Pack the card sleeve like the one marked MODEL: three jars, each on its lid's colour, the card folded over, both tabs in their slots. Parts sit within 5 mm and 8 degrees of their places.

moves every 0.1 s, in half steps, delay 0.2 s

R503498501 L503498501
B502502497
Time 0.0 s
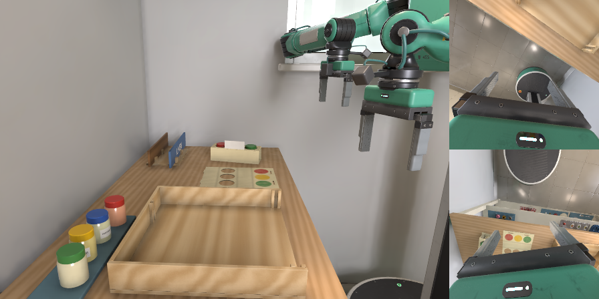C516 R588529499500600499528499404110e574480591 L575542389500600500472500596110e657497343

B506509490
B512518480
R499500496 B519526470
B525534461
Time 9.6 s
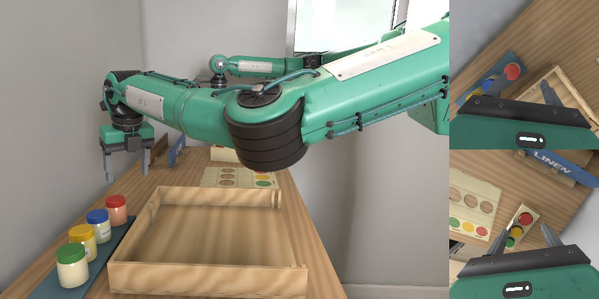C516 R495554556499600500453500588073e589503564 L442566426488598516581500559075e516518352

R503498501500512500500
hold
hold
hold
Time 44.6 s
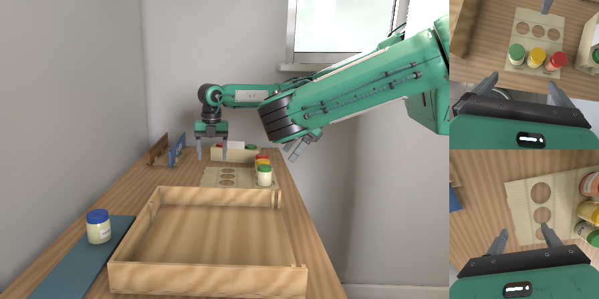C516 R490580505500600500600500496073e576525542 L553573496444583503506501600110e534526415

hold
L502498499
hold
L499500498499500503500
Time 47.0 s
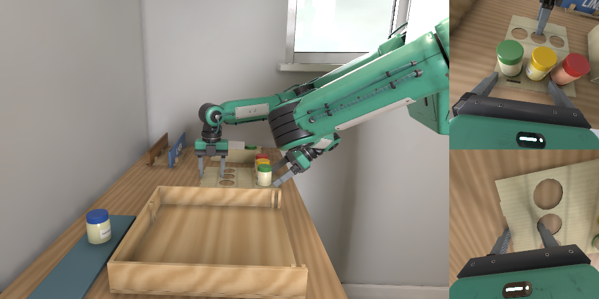C516 R490594505499600500600501495061e577531539 L542592498424565504505499600110e539531417

L498520494497500495500
hold
hold
R503498498502502506500
R502490499501502516500
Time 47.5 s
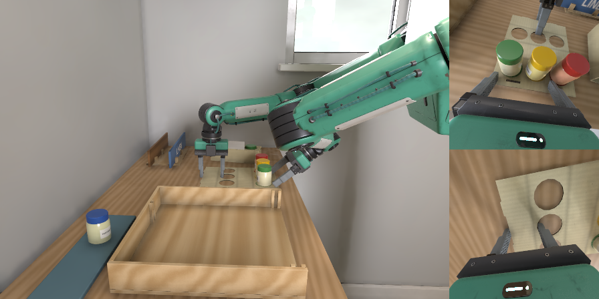C516 R490594505500600500600500496060e577531539 L542592498424565505505499600110e539531417

R503488498501502523500
R503486498501502531500
R504488499501502533500
R504488499500502536500
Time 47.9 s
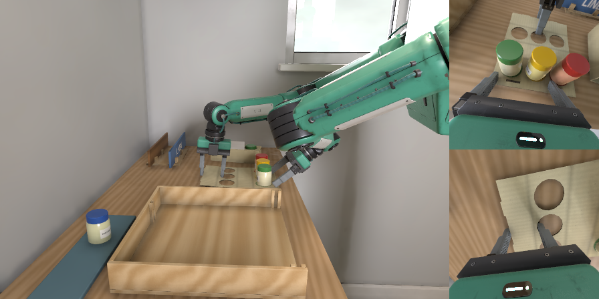C516 R490593505489599501599511496060e581532543 L542592498424565504505499600110e539531417

R506488498501502538500
R506488498501502538500
R506488498500502536500
R508490497500500536500
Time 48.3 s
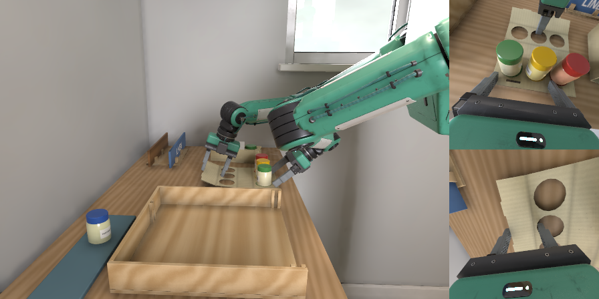C516 R491590506463593502593537496060e592534550 L542592498424565505505499600110e539531417

R508490497500500536500
R508490497501500533492
R507492496500500524500
R505494497499500513500
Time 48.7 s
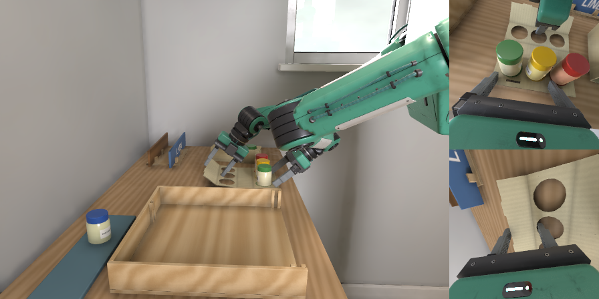C516 R492588506440580503580560497059e602539554 L542592498424565505505499600110e539531417

R501500497498502494500
R498504497497502478500
R498506497497502473500
R494504499497500478500
